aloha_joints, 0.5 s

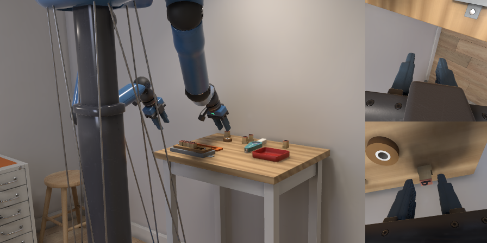R joints -33 36 53 -20 -64 40, 662 87 54, 52 -2 -85, 3 100 0, 37. L joints 2 -25 136 0 -78 -93, 388 227 105, 53 2 -85, -85 2 -53, 37. Torso joints 698. Base. Camera -938 -1134 475, 72 67 -19, 68 -74 -4
[0.033, -0.440, 2.366, -0.004, -1.364, -1.617, 0.39, -0.582, 0.623, 0.924, -0.346, -1.111, 0.701, 0.39, 0.698, 0.000, 0.000, 0.000]

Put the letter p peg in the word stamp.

[0.033, -0.440, 2.366, -0.004, -1.364, -1.617, 0.39, -0.568, 0.691, 0.734, -0.363, -0.991, 0.735, 0.39, 0.698, 0.000, 0.000, 0.000]
